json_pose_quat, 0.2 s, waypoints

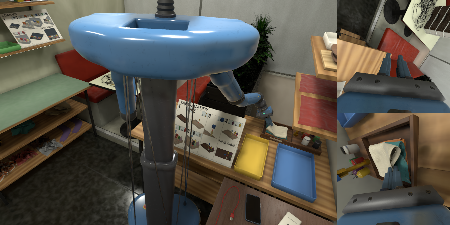R 437 -708 62, -22 -57 -79, 29 74 -61, 3. L 502 265 299, 62 0 -79, 79 0 62, 20. Base. Camera -787 -118 915, 82 10 -56, 13 -99 2
{"right": {"position": [0.437, -0.708, 0.062], "rotation": [0.060, -0.174, -0.931, 0.315], "gripper": 0.003}, "left": {"position": [0.502, 0.265, 0.299], "rotation": [0.231, 0.668, 0.669, 0.229], "gripper": 0.020}, "base": [0.000, 0.000, 0.000]}

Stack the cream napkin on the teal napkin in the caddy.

{"right": {"position": [0.437, -0.704, 0.056], "rotation": [0.060, -0.174, -0.930, 0.318], "gripper": 0.000}}
